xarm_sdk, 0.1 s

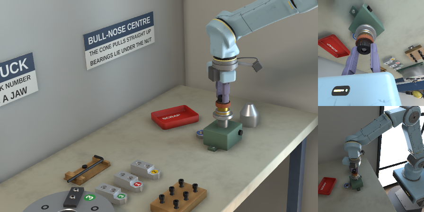R 549 -12 146, 0 0 -100, -82 57 0, 29. Camera -92 1119 680, 56 -73 -39, -80 -59 -5
arm.set_servo_cartesian([549.0, -12.3, 145.8, -179.9, -0.1, -124.5])
arm.set_gripper_position(336)

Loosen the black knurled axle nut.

arm.set_servo_cartesian([545.2, -18.4, 145.8, -180.1, -0.1, -99.1])
arm.set_gripper_position(0)
